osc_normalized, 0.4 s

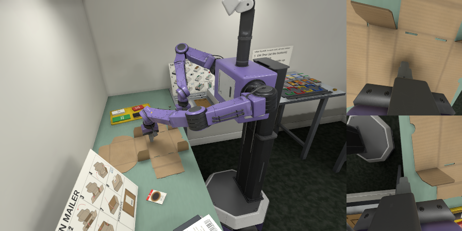R 336 -182 852, 5 1 -100, 99 9 5, 0. L 566 -66 830, 1 -21 -98, -100 -8 0, 0. Base. Camera 554 898 1555, -12 -85 -51, -98 18 -7

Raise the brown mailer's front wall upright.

[0.004, 0.003, 0.006, 0.000, 0.000, 0.000, 0.15, -0.001, 0.006, -0.044, 0.000, 0.000, 0.000, 0.15, 0.000, 0.000, 0.000]
